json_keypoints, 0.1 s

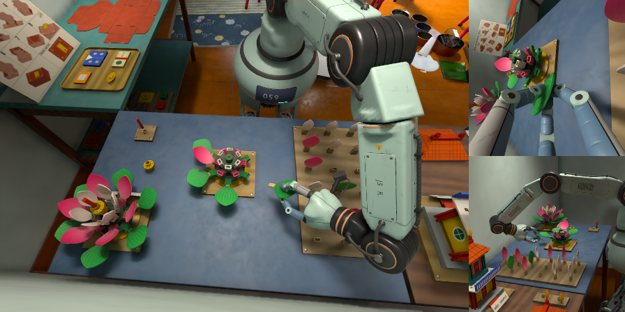R 457 14 89, -58 -64 -49, 32 37 -87, 0, tips 0 -9 147, 5 4 147, -7 5 146. Base. Camera 687 -99 652, -50 -5 -86, -7 100 -1
{"arm": {"points": [527.1, 91.5, 148.0, 453.7, 10.4, 97.7, 460.1, 17.9, 80.2], "thumb": [0.0, -9.1, 146.8], "index": [5.5, 4.0, 146.6], "middle": [-6.7, 4.7, 145.5]}, "base": [0.0, 0.0, 0.000]}

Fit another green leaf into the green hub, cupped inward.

{"arm": {"points": [515.7, 70.1, 121.4, 441.1, -17.2, 85.3, 445.2, -10.8, 66.8], "thumb": [0.0, 0.9, 141.2], "index": [-2.6, -5.8, 139.7], "middle": [1.8, -0.9, 140.0]}, "base": [0.0, -0.2, 0.000]}
